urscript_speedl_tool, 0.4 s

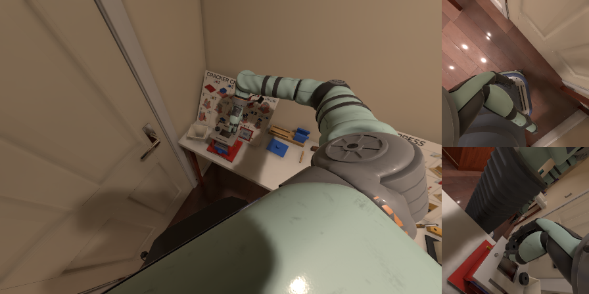R 63 525 427, 0 100 0, -46 -1 -89, 17, tips 13 24 104, 19 53 105, 3 54 104. L -261 945 -20, 34 51 79, 25 -86 44, 81, tips 13 10 103, 18 -89 104, 3 -90 105. Base. Head -29 57. Camera 1563, 0 84 54, 100 0 0

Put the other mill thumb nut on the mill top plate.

speedl(in_tool([-0.001, -0.011, 0.064, 0.00, 0.00, 0.00]), a=5) # right
rq_move(248) # right
set_thumb([0.000, 0.000, 0.000]) # right
set_index([0.000, 0.000, 0.000]) # right
set_middle([0.000, 0.000, 0.000]) # right
speedl(in_tool([0.000, 0.000, 0.000, 0.00, 0.00, 0.00]), a=5) # left
rq_move(0) # left
set_thumb([0.000, 0.000, 0.000]) # left
set_index([0.000, 0.000, 0.000]) # left
set_middle([0.000, 0.000, 0.000]) # left
set_base([0.000, 0.000, 0.000])
set_head([0.00, 0.00])
